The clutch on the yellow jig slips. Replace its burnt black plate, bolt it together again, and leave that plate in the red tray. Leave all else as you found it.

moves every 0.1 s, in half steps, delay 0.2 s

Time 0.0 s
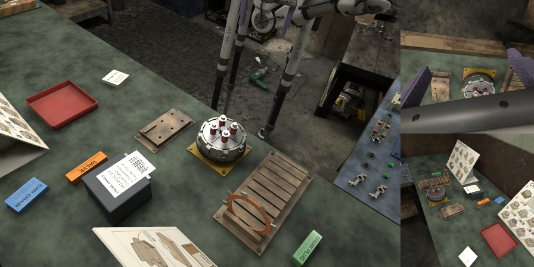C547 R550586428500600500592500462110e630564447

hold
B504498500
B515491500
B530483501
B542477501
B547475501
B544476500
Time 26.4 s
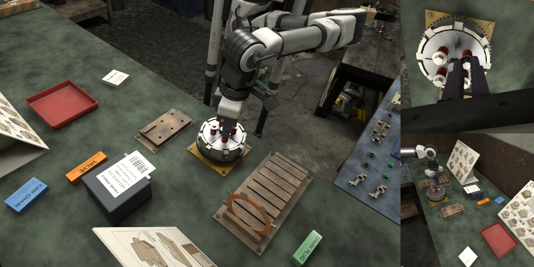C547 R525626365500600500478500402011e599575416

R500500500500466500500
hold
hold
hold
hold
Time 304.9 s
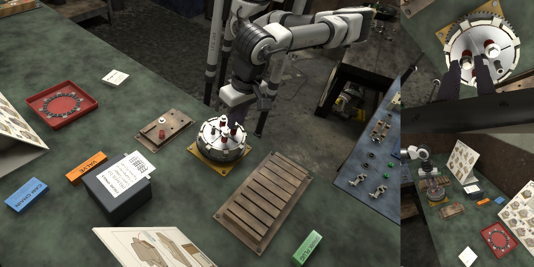C547 R532626372500600500423500437021e607575421

R500500500500468500500
R500500500500492500500
hold
hold
hold
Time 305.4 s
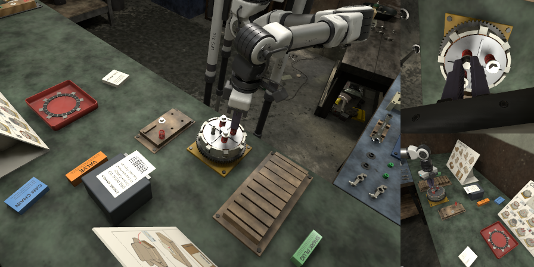C547 R532626372500600500469500405011e607575421

hold
R500500500500548500500
R500502500500598500500
R500502500500620500500
R500502500500620500500
R500502500500622500500
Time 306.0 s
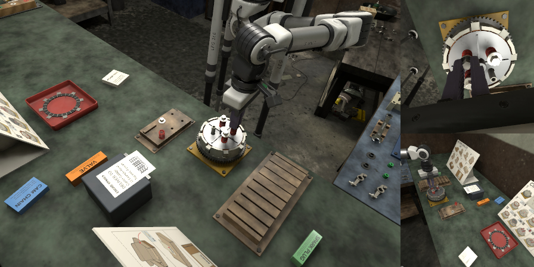C547 R532626372500600500431500427011e607578420

R500502500500622500500e499520492
R500502500500622500500e499508496
R500502500500622500500e499504498
R499500498500622500500e501496502
R499500498500622500500
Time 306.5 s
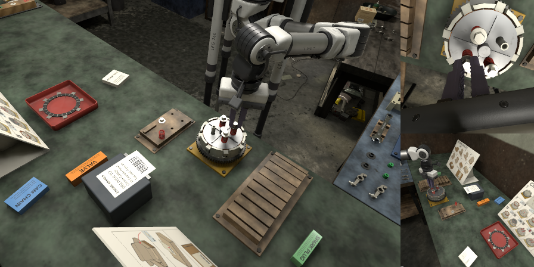C547 R532626373500600500404500527011e607584418

R500500500500622500500e501496502
R500502500500622500500e501496502
R500502500500620500500
R499500498500622500500e500498500
R499502498500622500500
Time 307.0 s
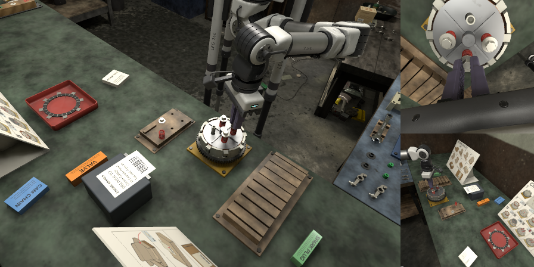C547 R532626373500600500479500598011e607584418

R500502500500622500500e501496502
R500500500500622500500e501496502
R500500500500622500500
R500500500500622500500e501498502
R500500500500622500500e501498502
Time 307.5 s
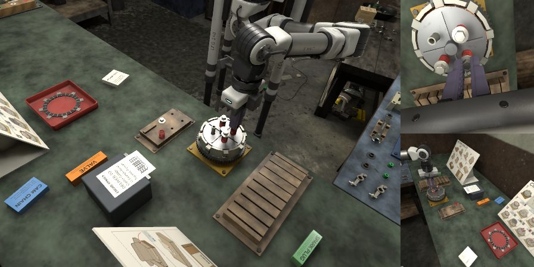C547 R532626372500600500577499564011e607584418

R500502500500620500500e501498502
R500500500500620500500e500498500
R500500500500622500500
R500500500500614500510
R500500500500576500500
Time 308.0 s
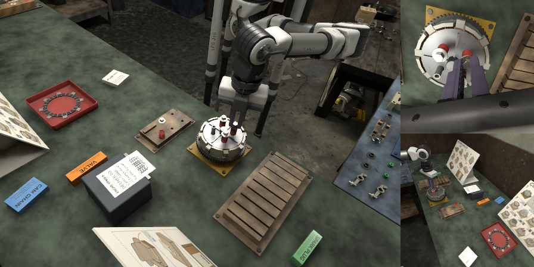C547 R532626372500600500593500462011e607584418

R500500500500532500500
R500500500500508500500
hold
hold
hold
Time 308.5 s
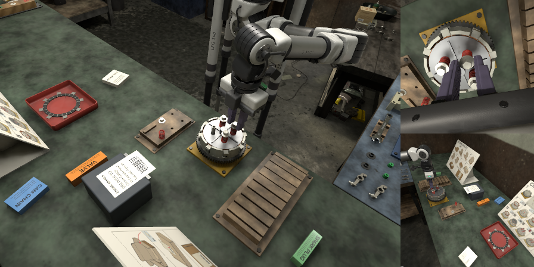C547 R532626372500600500566500425021e607588416

hold
R500500500500452500500e501480508
R500500500500404500500
R500500500500380500500
R500500500500378500500
R500500500500378500500
R500500500500378500500
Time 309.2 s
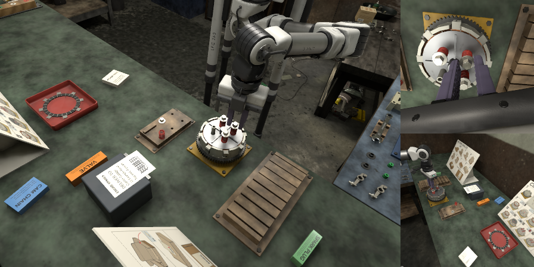C547 R532626372500600500595500470021e607583418

R500500500500378500500
R500500500500378500500e500488504
R500500500500378500500
R500500500500380500500e501506497
R500498500500378500500
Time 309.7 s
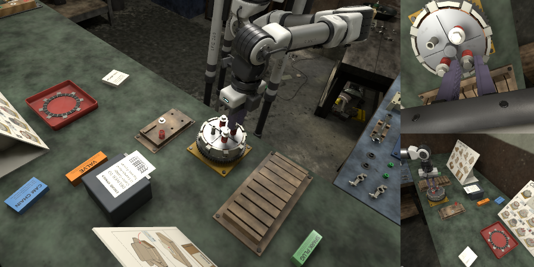C547 R532626372501600500570499571021e607575421

R500500500500378500500e501508497
R500500500500378500500e501498502
R500502500500380500500e503510497
R500500500500378500500e501498502
R500500500500378500500e500502500
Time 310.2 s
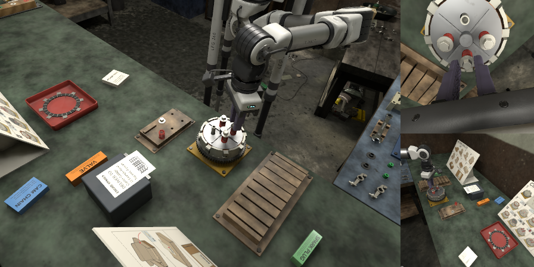C547 R532626372500600501470499595021e607575421

R500500500500378500500e501496502
R500500500499378498500e501504497
R500500500499378498500e500500500
R500500500500380500500e499504498
R500500500500378500500e500500500
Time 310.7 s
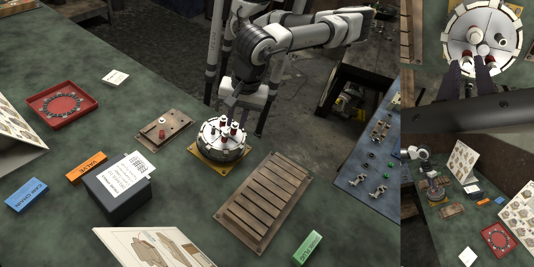C547 R532626372500600501402500518021e607575421

R500500500500378500500e499494503
R500500500500378500500e500500500
R500500500500386500479
R500500500500426500500
R500500500499468498500
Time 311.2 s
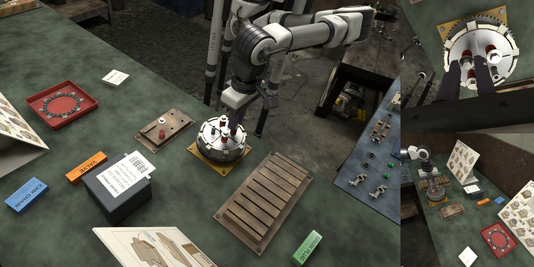C547 R532626372500600501438501421021e607575421

R500500500500492500500
hold
hold
hold
hold
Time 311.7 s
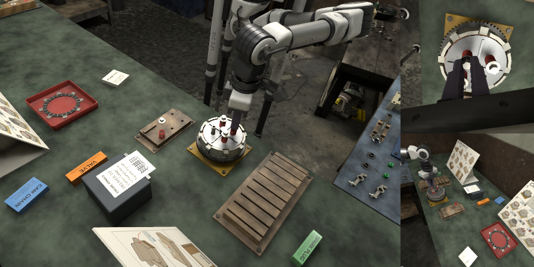C547 R532626372500600501469501405011e606573422

hold
R500500500500548500500
R500500500500596500500e504540483
R500500500500620500500
R500500500500620500500
R500500500500622500500
R500500500500622500500
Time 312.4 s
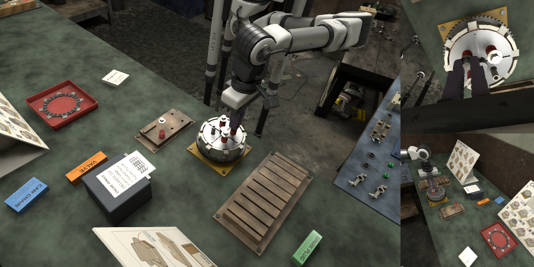C547 R532626372501600501424501435011e607579420

R500500500500622500500e501508497
R500500500500620500500
R500500500500620500500e500500500
R500500500500622500500e498496501
R500500500500622500500
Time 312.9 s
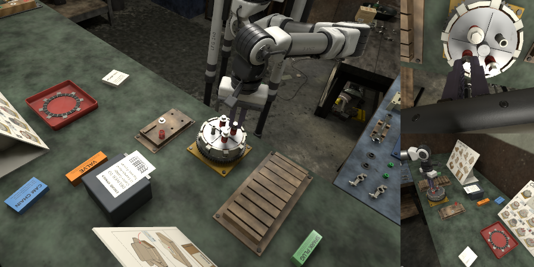C547 R532627372501600500407500536011e607585417

R500500500500622500500e501496502
R500500500500622500500e501496502
R500500500500622500500e500500500
R500500500500622500500e501498502
R500500500500620500500
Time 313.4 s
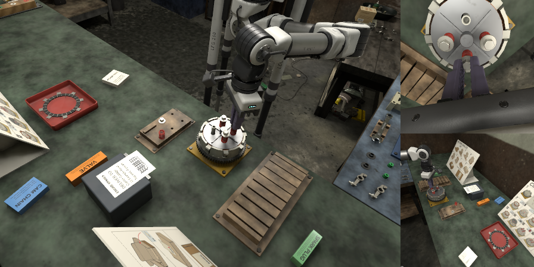C547 R532627372500600500489500599011e607584418

R500500500500620500500e501496502
R499500498500622500500e498494501
R500500500500622500500
R500500500500622500500e500500500
R500500500500622500500
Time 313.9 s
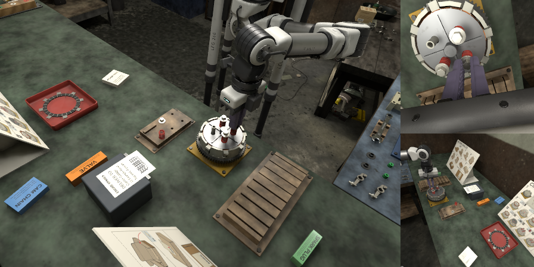C547 R532627372500600500583500556011e607584418

R500500500500622500500e501494502
R499500498500622500500e498494501
R500500500500612500510
R500500500500574500500
R500500500500532500500
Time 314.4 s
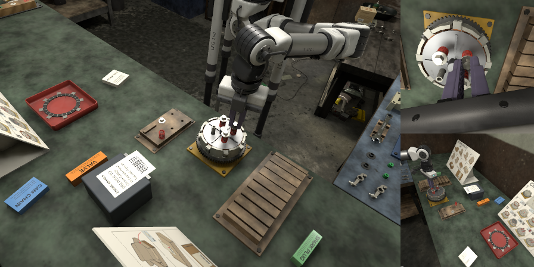C547 R532627372500600501588500453011e607584418

R500500500500508500500
hold
hold
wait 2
R500500500500452500500
R500500500500404500500
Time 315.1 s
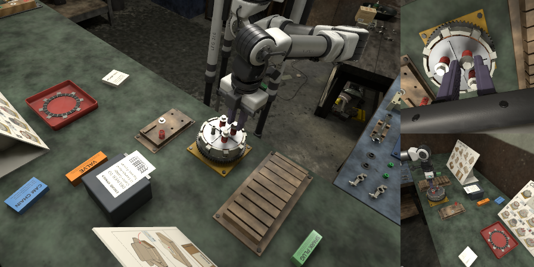C547 R532627372500600501567500426021e607587417

R500500500500380500500
R500500500500378500500e498458516
R500500500500378500500
R500498500500378500500
R500498500500378500500e500488504
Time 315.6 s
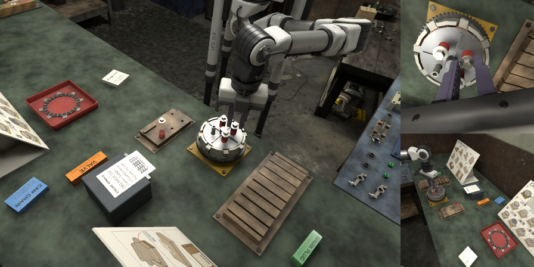C547 R532627372500600501600500493021e607580419

R500500500500378500500
R500502500500380500500e501508497
R500500500500380500500
R500500500500378500500e501506497
R500498500500378500500e500498500
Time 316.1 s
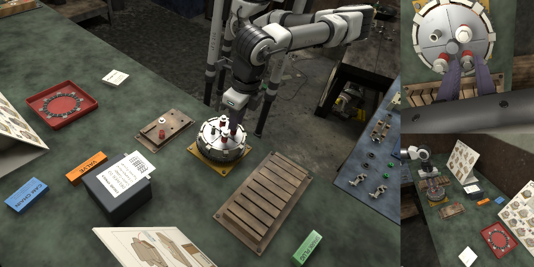C547 R532627372501600500553499585021e607575421

R500500500500378500500e500510496
R500500500500378500500e500500500
R500500500500378500500e500498500
R500500500500378500500e501498502
R500500500500378500500e500502500
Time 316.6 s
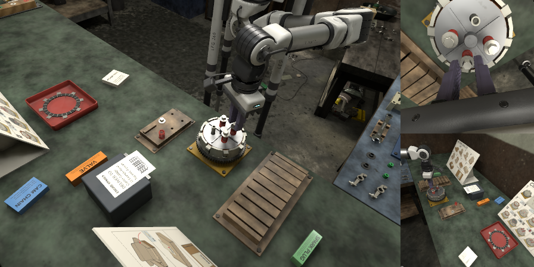C547 R532627372500600501449500586021e607576421

R500500500500378500500e500502500
R500500500500380500500e499502498
R500500500500380500500e499502498
R500500500500378500500e499492503
R500500500500378500500e500500500
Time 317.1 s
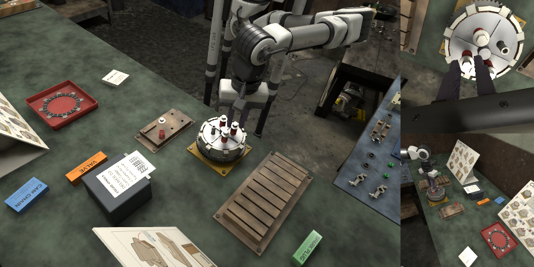C547 R532627372500600501400500495021e607576421

R500500500500378500500e498498501
R500500500500386500479e500510496
R500500500502424499500
R500500500502468499500
hold
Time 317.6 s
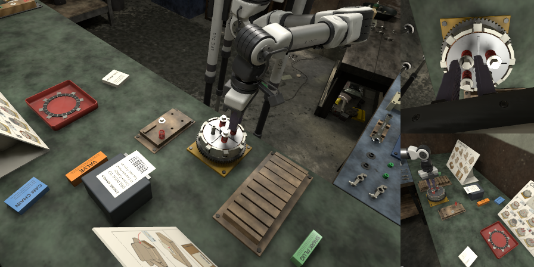C547 R532627372500600500456500410021e607576421

hold
hold
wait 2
R500500500498546501500
R500502500498592501500e504534488
R500502500500616500500
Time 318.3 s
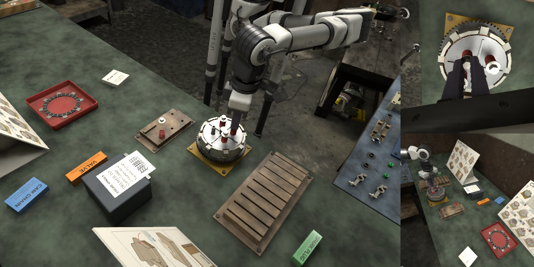C547 R532627372500600501469501405011e607576421

R500500500500616500500
R500500500500616500500
R500502500500618500500e501508497
R499502498500618500500
R499502498500618500500e501496502
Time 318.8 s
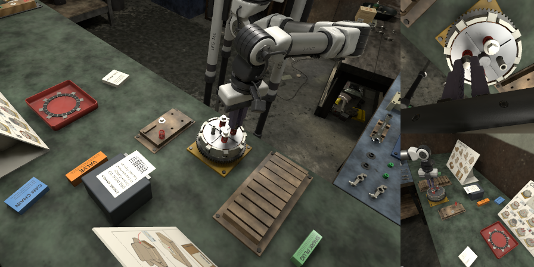C547 R532627373501600501405501468011e607584418

R499502498500618500500e501496502
R500502500500616500500
R500502500500616500500e501498502
R499502498501618502500
R499502498501618502500e502506499
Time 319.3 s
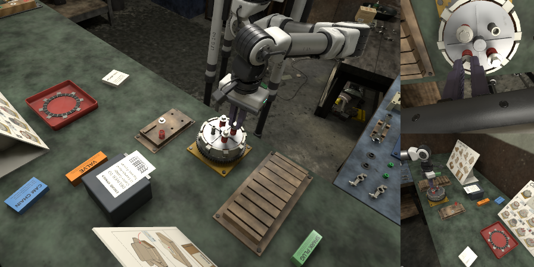C547 R532627373501600500425500566011e607585417

R499500498500618500500e501494502
R500500500500618500500
R500500500500618500500e501498502
R500502500500616500500e501494504
R500502500500612500500
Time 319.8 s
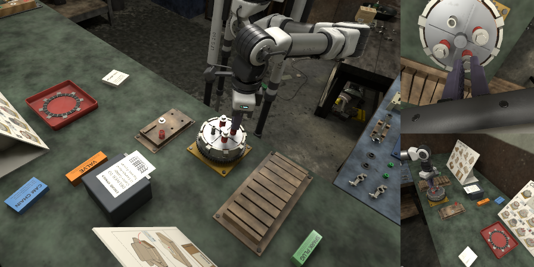C547 R532627372500600501521499598011e607585417

R500500500500586500500
R500500500500558500500e500498500
R500500500500538500500e498476507
R500500500500532500500
R500500500500526500500
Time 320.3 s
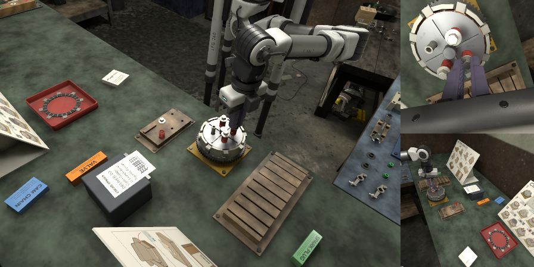C547 R532627372500600500586500550011e607586417

R500500500500520500500
R500500500500514500500
R500500500500512500500
R500500500500510500500
R500500500500510500500
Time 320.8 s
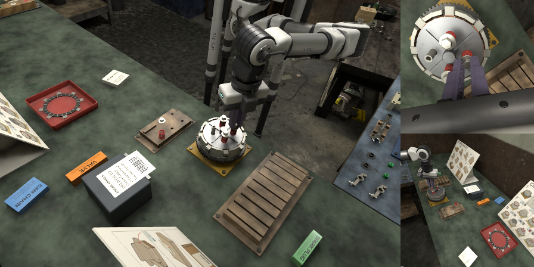C547 R532627372500600500595500531011e607584418

R500500500500500500500
hold
hold
hold
hold
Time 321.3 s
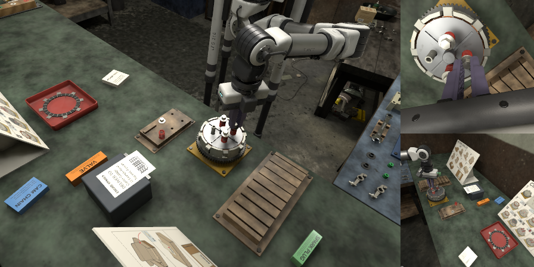C547 R532627372500600500596500528011e607585418

R500500500500502500500
R500502500500506500500
hold
hold
R500502500500502500511
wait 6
